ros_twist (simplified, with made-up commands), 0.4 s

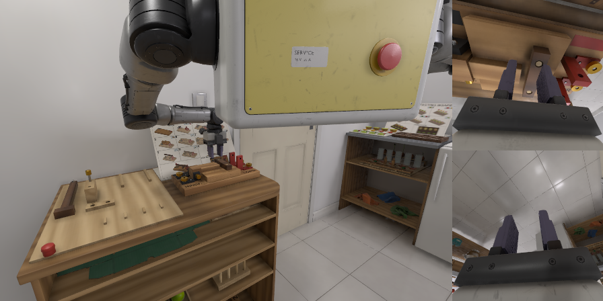R 390 -382 278, 1 0 -100, 100 -6 1, 35. L 548 103 110, 0 1 -100, 35 -94 0, 34. Base. Camera -349 197 367, 95 -15 -26, -16 -99 -2

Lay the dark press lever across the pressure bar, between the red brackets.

right_twist: {linear: {x: 0.000, y: 0.000, z: 0.000}, angular: {x: 0.00, y: 0.00, z: 0.00}}
right_gripper: {position: 0.035}
left_twist: {linear: {x: -0.102, y: 0.212, z: 0.034}, angular: {x: 0.03, y: -0.10, z: 0.00}}
left_gripper: {position: 0.040}
cmd_vel: {linear: {x: 0.000, y: 0.000}, angular: {z: 0.000}}
